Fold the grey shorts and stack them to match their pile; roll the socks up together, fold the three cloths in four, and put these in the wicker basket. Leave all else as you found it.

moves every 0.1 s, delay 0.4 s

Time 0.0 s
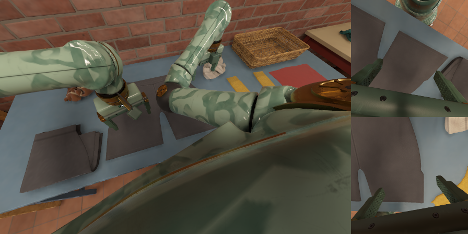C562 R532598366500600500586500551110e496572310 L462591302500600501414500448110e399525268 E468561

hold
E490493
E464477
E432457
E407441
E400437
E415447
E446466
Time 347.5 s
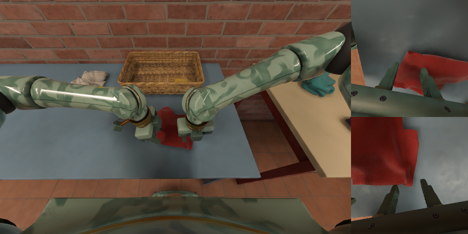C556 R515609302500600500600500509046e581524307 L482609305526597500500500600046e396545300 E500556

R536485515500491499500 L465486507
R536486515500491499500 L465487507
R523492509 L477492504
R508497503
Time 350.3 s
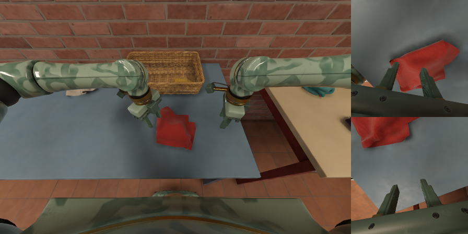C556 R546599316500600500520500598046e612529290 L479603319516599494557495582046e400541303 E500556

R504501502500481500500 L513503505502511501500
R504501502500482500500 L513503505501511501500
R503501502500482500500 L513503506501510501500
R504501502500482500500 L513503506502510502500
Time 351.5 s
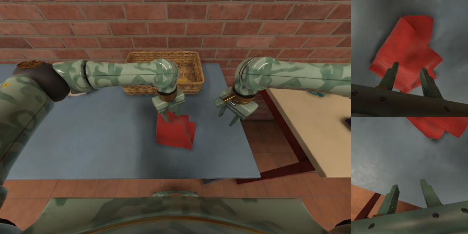C556 R552601319500600500441500581046e615535287 L496608327507600495590496544046e422545310 E500556

R504501502501482500497 L513503505501511501500
R504501502501481500500 L513503506502511501500
R504501502500481500500 L513502506502510501500
R504501502500482500500 L514503506502510501500
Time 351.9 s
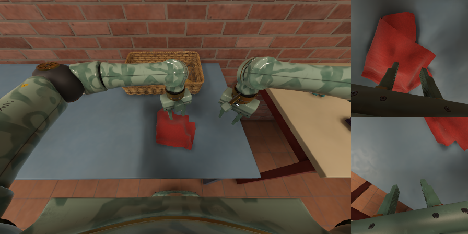C556 R553602320500600500421500561046e616537286 L502609329505600497596497529046e429547311 E500556

R503501501500482500500 L514503506502511501500
R503501502500482500500 L513503506502511502500
R503501502500486500500 L510502505502508501500
R502500500
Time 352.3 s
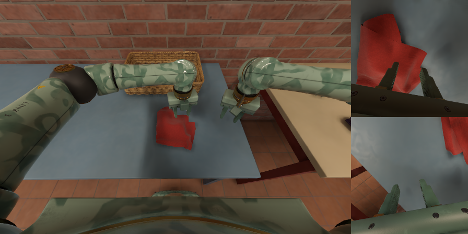C556 R555603321500600500407500536043e617539285 L508611332502600498599498513046e437549312 E500556

hold
R499499499500500500500 L499499499500500500500
hold
hold
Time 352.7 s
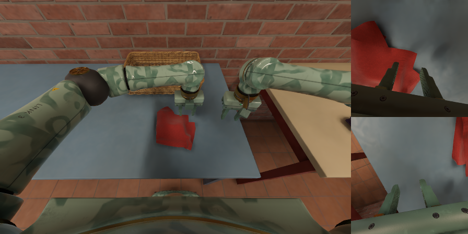C556 R556603322500600500401500515043e617541284 L513612334500600500600500500046e444550311 E500556

L501506502
L502512503
L502515502
L501514501
L500512500
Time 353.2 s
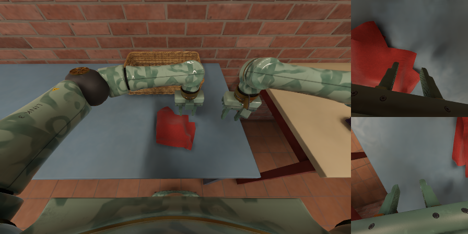C556 R556603322500600500401500514043e617541284 L513612334500600500600500500046e444550311 E500556

L500511500
L500511500
L500510499
L500506499
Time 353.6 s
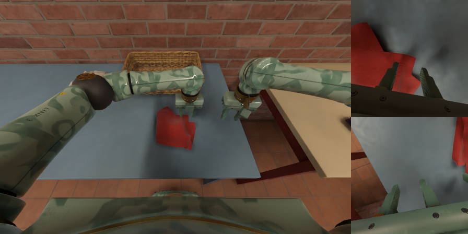C556 R556603322500600500401500514043e617541284 L513618335500600500600500500046e446554310 E500556

L500502500500500500497
L500502500
hold
hold
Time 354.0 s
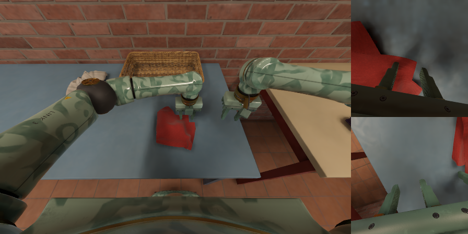C556 R556603322500600500401500514043e617541284 L514623336500600500600500499046e447557309 E500556

L500502500500500499497
hold
hold
L500502499500500499493
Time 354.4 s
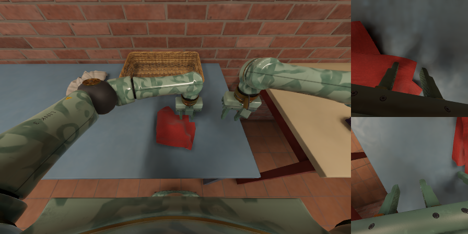C556 R556603322500600500401500514043e617541284 L514623336499600500600501499046e447557309 E500556

hold
hold
hold
L500502499499500500493
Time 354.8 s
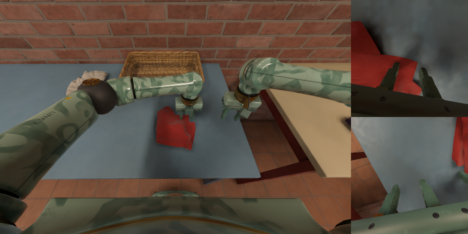C556 R556603322500600500401500514043e617541284 L514623336500600500600501499037e447557309 E500556

hold
L500502499500500499497
hold
L500502500499500499492
hold
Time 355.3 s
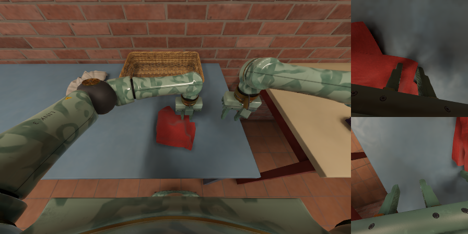C556 R556603322500600500401500514043e617541284 L513623336499600500600501499030e447557309 E500556

hold
hold
L500502499500500500492
hold
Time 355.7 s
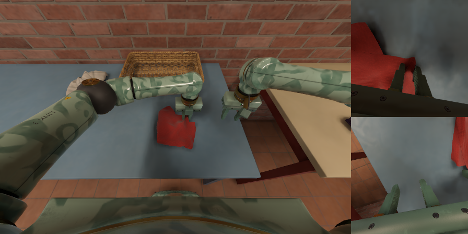C556 R556603322500600500401500514043e617541284 L513623336500600500600500499020e447557309 E500556

hold
hold
L501502499500500499495
hold
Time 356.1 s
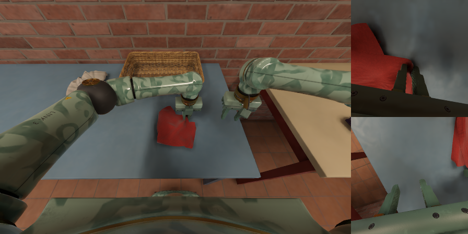C556 R556603322500600500401500514043e617541284 L513623336500600500600500499012e447557309 E500556

L500502499500500500503
hold
L500502500499499500495
hold
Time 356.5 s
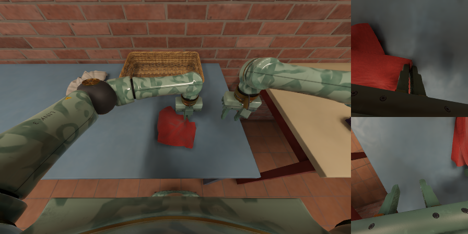C556 R556603322500600500401500514043e617541284 L514623336500600501600500499005e447557309 E500556

hold
hold
hold
hold
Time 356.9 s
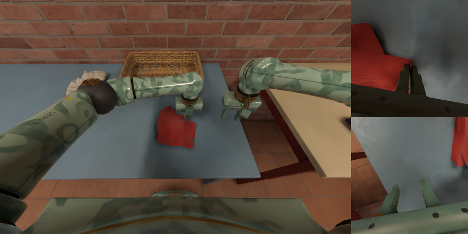C556 R556603322500600500401500514043e617541284 L514623336500600500600500500002e447557309 E500556

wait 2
L499495499
L497488498
L496484498
L495483496
L494484495
L493486495500500500500
R497500500 L492487495500498500500
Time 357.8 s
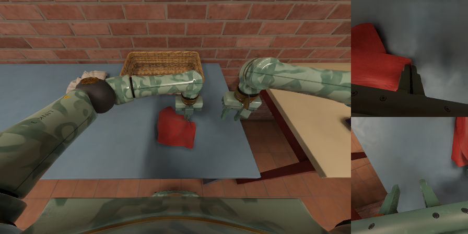C556 R556603322500600500401500514043e617541284 L513620335500600500600500500002e446556309 E500556

R493501500 L489487494500495500500
R487503500 L486488492500493500500e484486502
R481504501 L483488492500493500500
R475506501 L480488490499493500500
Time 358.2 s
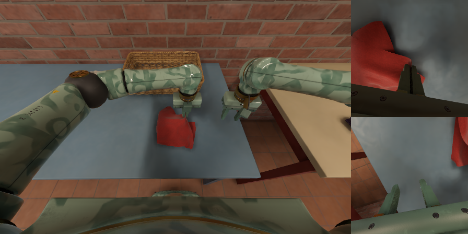C556 R556603322500600500401500514043e617541284 L511614334500600500600500500002e442552311 E500556

R470507501 L478489488499493500500
R465508502 L475490488500493501500
R461508502 L473490487500493501500
R458509502 L471491486499493500500
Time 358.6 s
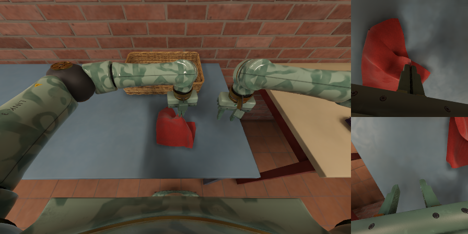C556 R551605323500600500401500514043e614542288 L505609331500600501600499509002e435547312 E500556

R459509502 L471492487499494500500
R474506501 L481495491499496501500
R491502500
hold
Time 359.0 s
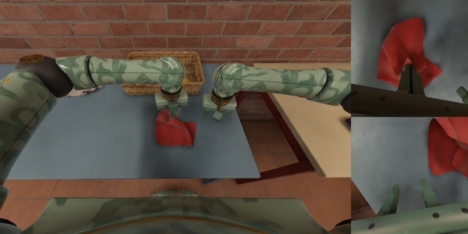C556 R536608324501600500401501514043e602544297 L494605326500600501598500519002e423542311 E500556

hold
R500499500
hold
hold
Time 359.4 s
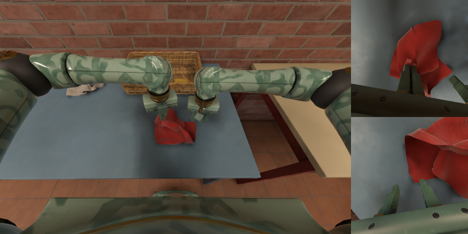C556 R525611325501600500401501514043e593546302 L487602322500600500597500525002e416540309 E500556

R496506499500502500500
R491512498500504500503
R490514498500505500500
R493513498500504500500
